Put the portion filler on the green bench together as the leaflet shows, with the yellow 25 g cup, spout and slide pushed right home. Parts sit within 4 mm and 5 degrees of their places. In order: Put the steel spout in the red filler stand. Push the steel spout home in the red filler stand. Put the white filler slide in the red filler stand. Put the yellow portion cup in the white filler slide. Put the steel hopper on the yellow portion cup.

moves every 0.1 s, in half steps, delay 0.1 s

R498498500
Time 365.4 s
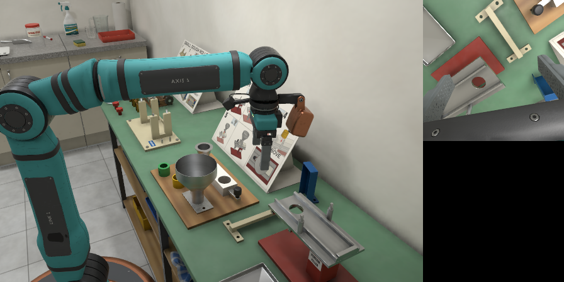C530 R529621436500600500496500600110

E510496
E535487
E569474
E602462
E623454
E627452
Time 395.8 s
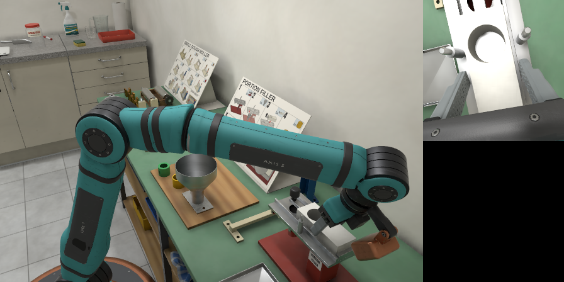C530 R565646398482591537590500543066

R483408516500490500500
R466414533500478500500
R436432562498456499500
R407450589498436499500
R384470612498420499500
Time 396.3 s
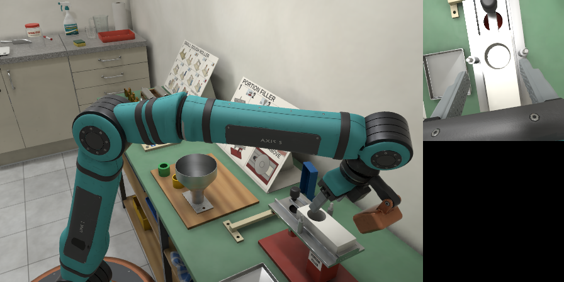C530 R561630402479591535586500551066

R372484622498412499492
R370492625499410499500
R368496625499408498500
R370496626499408498500
R368498625499406498500
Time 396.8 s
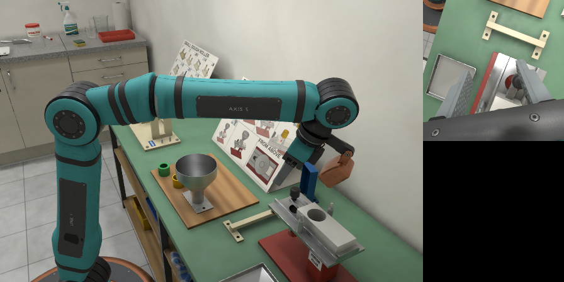C530 R539627424465592517545500589058

R371498625499406498500
R372498625502406498500
R373498626502408498500
R376498626502408498500
R375498626502408498500
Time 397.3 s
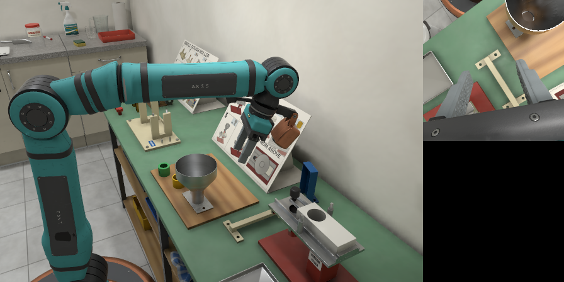C530 R514627448463593493484501599058

R376498627503408497500
R379498625503408497500
R381500625504410498500
R382504624503410500500
R387510624503412500500
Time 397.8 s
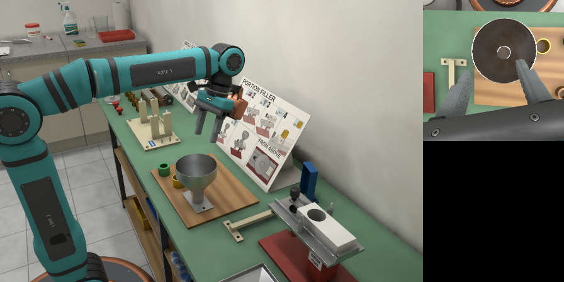C530 R491627472475593474430501571058

R398532612506422501500
R414556593504436500500
R439590567504456500500
R460616542503472501500
R478638523502484501500
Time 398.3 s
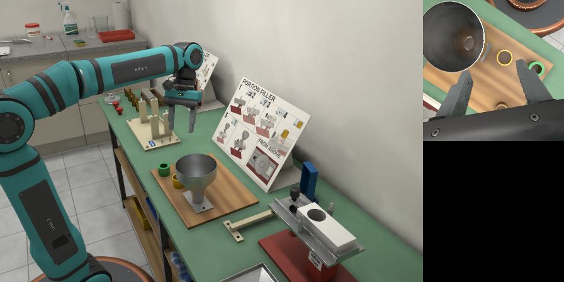C530 R473634493491594466404501529058

R490646511
R495628503
R496598501
R498560498
hold
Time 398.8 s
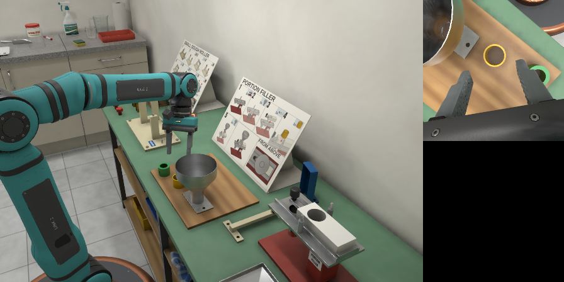C530 R470659496492594466402500522058

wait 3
R498498498
hold
hold
R497498497
hold
hold
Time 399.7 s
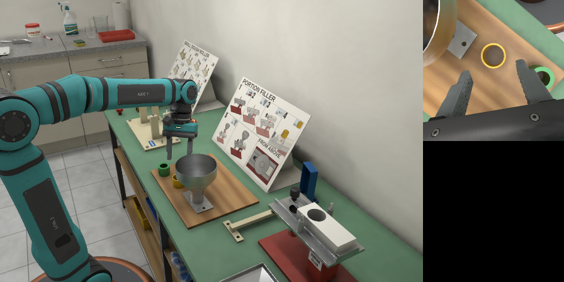C530 R470663496493594466402500522058

R498512492
R497526486
R496542480
R495552477
R495556477
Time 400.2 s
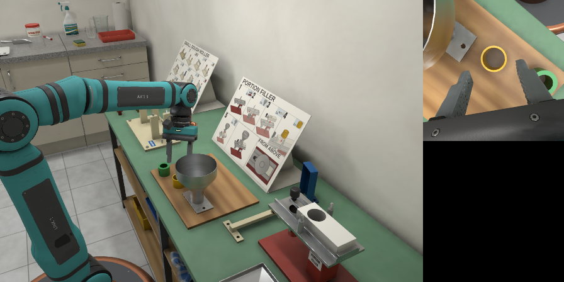C530 R470666494492594466402500522058

R495556477
R496548480
R496540482
R495524489
R496512493
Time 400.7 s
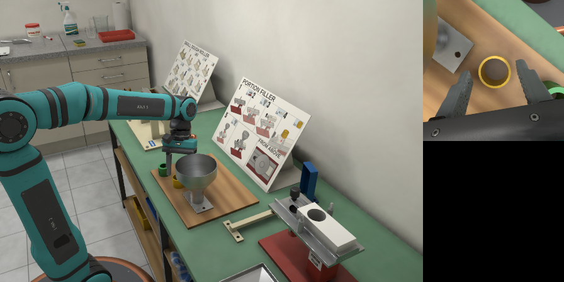C530 R469676490492594466402500522058

hold
hold
R498498498500500500460
R498498498500500500460
R498498498500500500460
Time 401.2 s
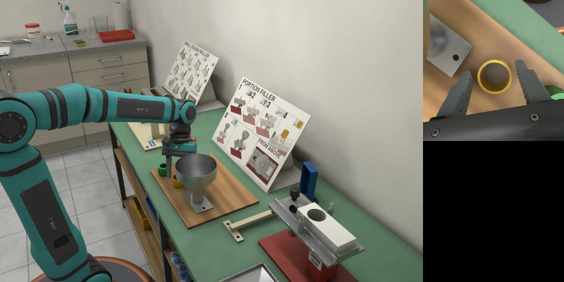C530 R469678489493594466402500522045

R500498500500500500490
R500498500500500500490
R500498500500500500490
hold
R498498498
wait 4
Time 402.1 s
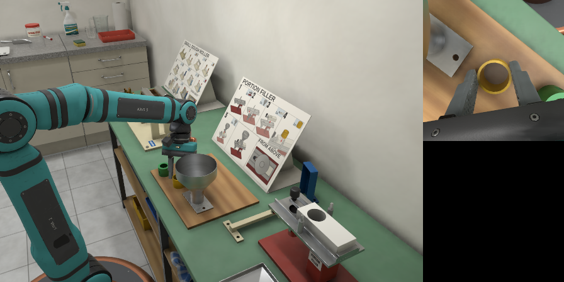C530 R469678490492594466402500522042

R499478506
R501454512
R502424518
R504398516
R503370512
R501346504
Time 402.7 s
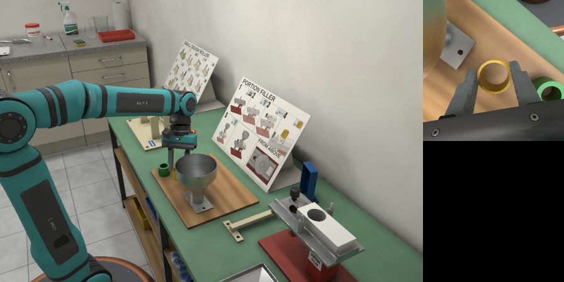C530 R469669492493594466402500522042

R502330498
R505328487500502500500
R518348469
R533374447502502502500
R553412418503502503500
